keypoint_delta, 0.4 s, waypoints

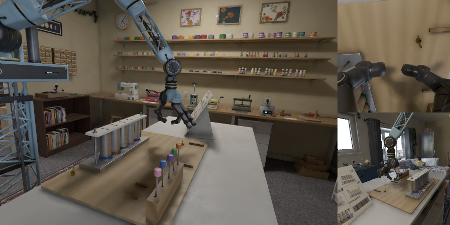R 13 244 901, -1 100 0, 88 1 -47, 27, tips 0 -26 157, 30 124 157, 0 24 160, -30 124 157. Base. Camera 369, 1 21 98, 100 -5 0

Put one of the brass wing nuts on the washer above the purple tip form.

R577579487501500505506499495t500500500i500500500m500500500r500499501 B500500500
